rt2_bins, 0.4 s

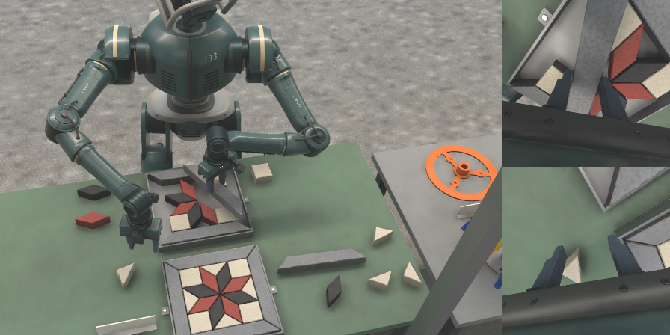R 536 -146 79, 0 1 -100, 20 98 1, 60. L 328 74 102, 0 0 -100, 64 -77 0, 38. Base. Camera 1531 1 1584, -65 10 -76, 8 100 6

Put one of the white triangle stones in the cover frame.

0 153 101 125 128 129 112 117 143 51 126 127 128 77 196 128 128 128
